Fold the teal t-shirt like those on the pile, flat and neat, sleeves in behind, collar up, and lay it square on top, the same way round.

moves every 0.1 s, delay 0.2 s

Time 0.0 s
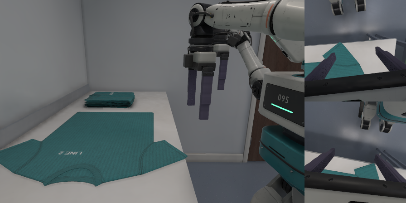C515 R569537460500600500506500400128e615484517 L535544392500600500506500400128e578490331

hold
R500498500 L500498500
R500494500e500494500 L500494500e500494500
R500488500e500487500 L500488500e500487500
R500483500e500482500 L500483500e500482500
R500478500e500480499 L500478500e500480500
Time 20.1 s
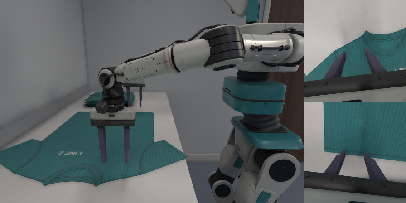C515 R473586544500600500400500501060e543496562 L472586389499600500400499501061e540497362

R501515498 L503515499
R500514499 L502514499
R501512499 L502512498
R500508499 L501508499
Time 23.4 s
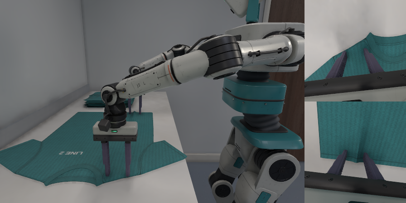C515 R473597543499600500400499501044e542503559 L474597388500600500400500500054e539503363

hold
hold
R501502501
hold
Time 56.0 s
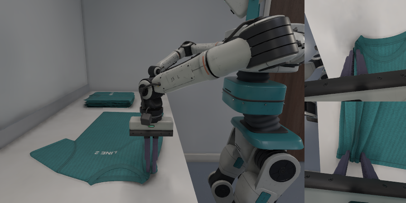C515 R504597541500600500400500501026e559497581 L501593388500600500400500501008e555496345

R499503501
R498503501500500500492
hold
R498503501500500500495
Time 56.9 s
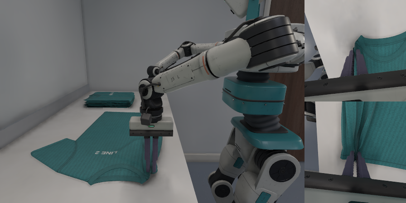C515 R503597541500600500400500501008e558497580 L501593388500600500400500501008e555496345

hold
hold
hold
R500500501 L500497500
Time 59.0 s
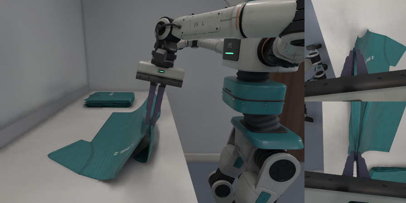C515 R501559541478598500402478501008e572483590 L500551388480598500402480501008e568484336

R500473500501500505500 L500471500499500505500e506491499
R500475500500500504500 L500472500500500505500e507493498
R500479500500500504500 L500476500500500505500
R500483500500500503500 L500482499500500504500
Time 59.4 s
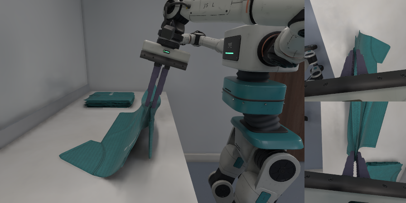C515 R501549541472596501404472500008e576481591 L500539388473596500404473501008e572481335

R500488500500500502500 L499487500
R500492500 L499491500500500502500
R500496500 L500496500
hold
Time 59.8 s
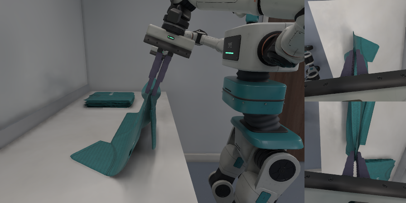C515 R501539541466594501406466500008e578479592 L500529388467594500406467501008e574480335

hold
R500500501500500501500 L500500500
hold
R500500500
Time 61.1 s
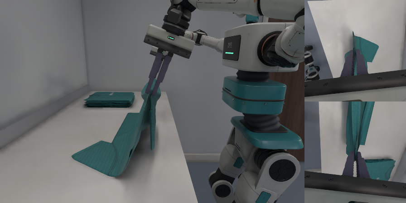C515 R501541541467594501406467500008e578480592 L500530388467594500406467501008e574480334

R507527500500500495500 L506528500500500495500
R509527500500500495500 L508528500500500495500
R510526500500500495500e497503499 L510527500500500495500
R512525500500500494500 L512526499500500494500
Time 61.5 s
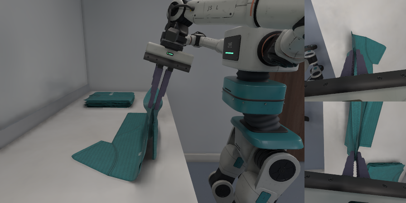C515 R503552541473596501404473500008e577482592 L502542388474596500404474501008e573483334

R513523500500500494500 L513525499500500494495e501502499
R516523501500500494500 L516524500500500495500
R518522500500500495500 L518522500500500495500
R520521500500501495500 L521523500500499494500
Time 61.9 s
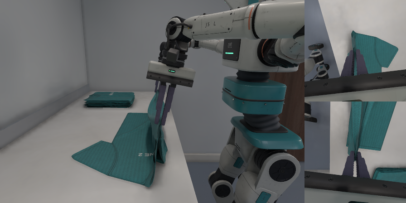C515 R508562541481598501402481501008e575485592 L507552388481598500402481501008e573485334

R523521500500501494500 L523522500500500494500
R525520500500500494500 L524521500500500494500
R525518500500500494500 L525519500500500494500
R523515500500500494500 L524516500500500494500
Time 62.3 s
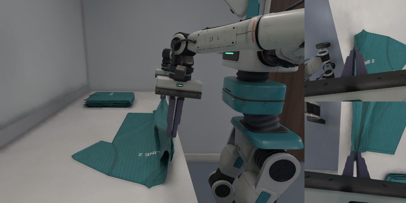C515 R519573541491600501400491501008e576488593 L517563388490600500400490501006e574488333

R521512500500500495500 L521513500500500495500
R516508500500500497500 L516509500500500496500
R510506500500500498500 L510506500500500497500
R501507500e496498498 L501509500
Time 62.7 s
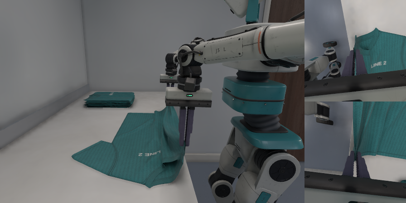C515 R528579541498600501400498501008e578491594 L527570388498600500400498500006e577491331

R494509501500500499500 L493513500
R489511500 L488517500
R488514500 L486521500
R487516500 L485522500
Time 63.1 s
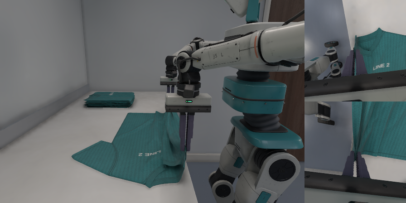C515 R528583541500600501400500501008e577491593 L527575388500600500400500500006e575491332

R486515500 L485522500
R488512500 L487518500
R492509500500500501512 L491513500500500501514e490500506
R496504500 L495506500
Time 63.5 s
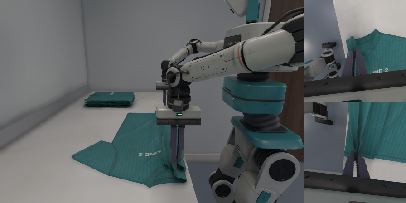C515 R522589541500600501400500501008e571493590 L520585388501600500400501500006e569493335

R499500501500500500522 L498500500500500500524
R500498500 L500498499
R499497500500500500521 L500497500500500500505
R500497500 L500497500
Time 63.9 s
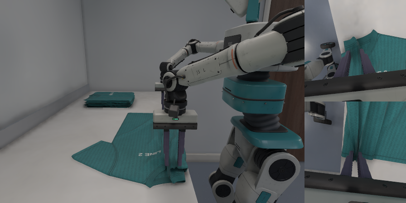C515 R521591541500600501400500501014e570493589 L519587388500600500400500500030e566493336

R500497500 L500497500
R500493500 L500497500
R499487500500500500504 L500495500500500500503
R497479501 L500492500
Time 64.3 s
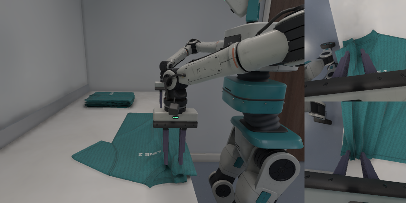C515 R521589541500600501400500501035e570493590 L519586388500600500400500500035e567493336

R495474501500500500503 L500489500500500500503
R492476501 L500488500
R490481501 L499487500500500500504
R485484501 L499487500
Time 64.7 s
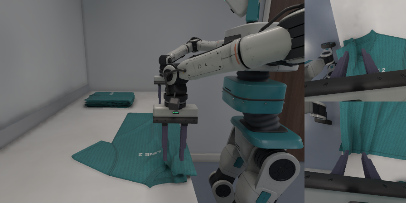C515 R519581541499600500400499501042e571490590 L518583388500600500400500500041e568492336

R480487502500500500505e490492492 L499488500500500500506
R474489502 L499488500e500495501
R470490501 L497487500500500500506
R466493501 L496488500
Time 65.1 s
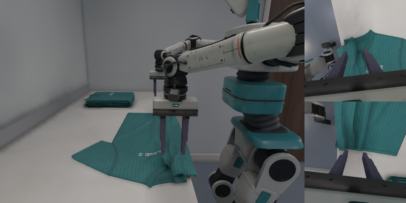C515 R513574542500600500400500501046e569487588 L518577388500600500400500500051e569491335

R466496502500500500503 L497490500500500500504
R473498501 L496492500
R482499501 L497494500
R490500501
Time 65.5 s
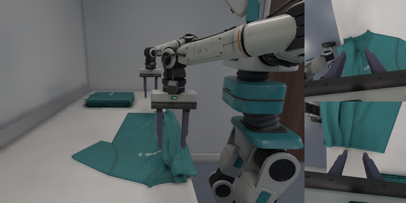C515 R497570543500600500400500501050e560486582 L517571388499600500400499500061e569489335

hold
hold
hold
B501500500
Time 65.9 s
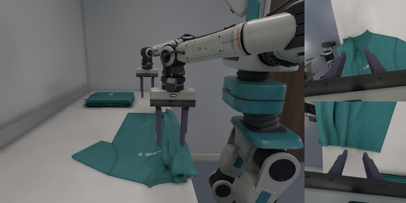C515 R493570543500600500400500501050e557487579 L516570388499600500400499500061e569488335

B510500502
B525500506
L498501500500500499500 B539500510
B546501512
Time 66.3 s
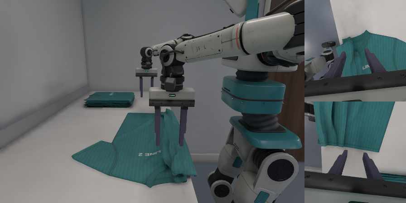C515 R490569543499600500400499501050e555487579 L514570387499600500400499500061e567488335

B545501511
R501499500 B536500509
B520500505
hold
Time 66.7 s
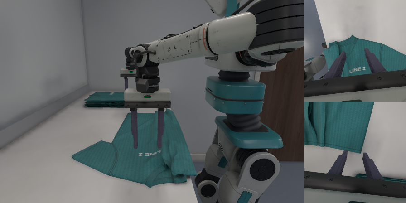C515 R467570538500600500400500497050e533486577 L496570384500600500400500497061e553488334

hold
hold
hold
hold
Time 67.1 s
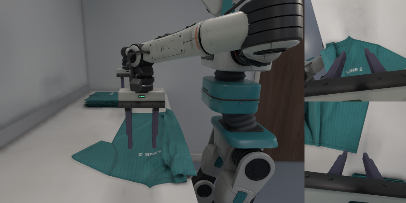C515 R465570538500600500400500497050e527486577 L494570384500600500400500496061e548488334

hold
hold
R500504500 L499504500
R500509501 L497509501
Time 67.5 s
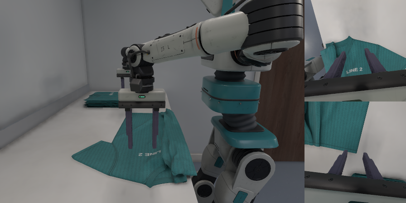C515 R465570538500600500400500497050e527486577 L494570384500600500400500496061e549488334

R500515502500501499500 L495514501500501500500
R500519503 L494519502
R501522503500501499500 L493522502500501500500
R501523503500501499500 L492523502
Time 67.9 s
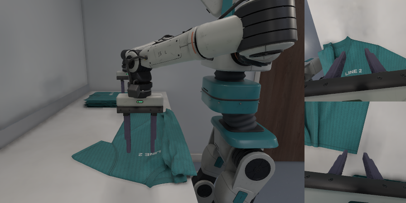C515 R465574538500600500400500497050e526488576 L493574384500600500400500497061e547489335

R500524503500501499500 L492523502500501501500
R500524503500501499500 L492523502500502501500
R500523502500501499500 L492523502
R501521503500501499500 L492521502500501500500e489504507
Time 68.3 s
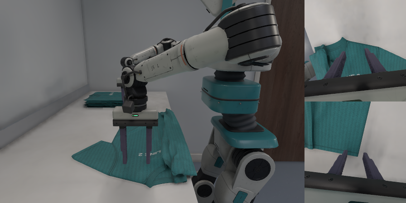C515 R465584540502600500400502499050e525493575 L490584385500600500400500498061e542492337

R501516502 L494515501
R500510501 L496509501
R500506500 L499507500
R500505500 L500506500
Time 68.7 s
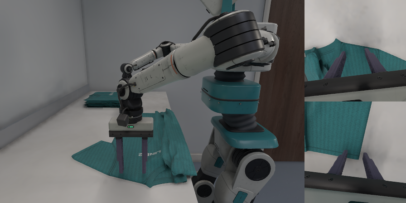C515 R465593541504600500400504500050e524497574 L486593386500600500400500500061e537495340

R500505500 L500505500
R500505500 L500505500
R500505500 L500505500
R500505500 L500504500
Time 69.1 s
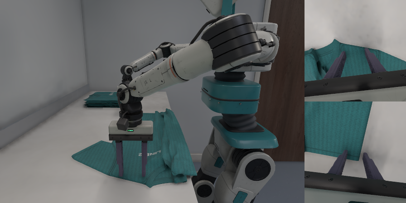C515 R465596541504600500400504500050e523499574 L486596386500600500400500500061e537496341

R500503500 L500503500
hold
L500501500500501500500
hold
hold
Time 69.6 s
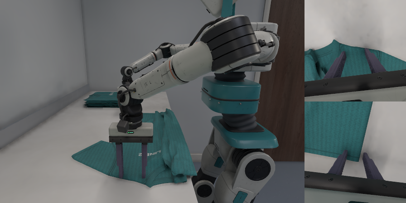C515 R465597541504600500400504500049e523500573 L486597386500600500400500500061e536496341

R500501500500501500495 L500501500500500500493
hold
hold
L500501500500500500504
hold
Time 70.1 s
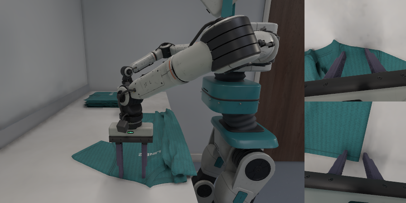C515 R465597541504600500400504501050e523500573 L486597386500600500400500501061e536496341

hold
R500501500500500500495 L500501500500500500494
hold
hold
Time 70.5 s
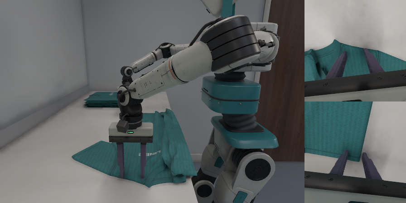C515 R465597541504600500400504501045e523500573 L486597386500600500400500501054e536496341

hold
hold
hold
R500502500500499500495 L500501499500500500494
hold
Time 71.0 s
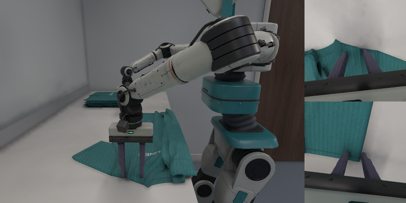C515 R465597541504600500400504501040e523500573 L486597386500600500400500501048e536497341

L499502500
hold
hold
hold
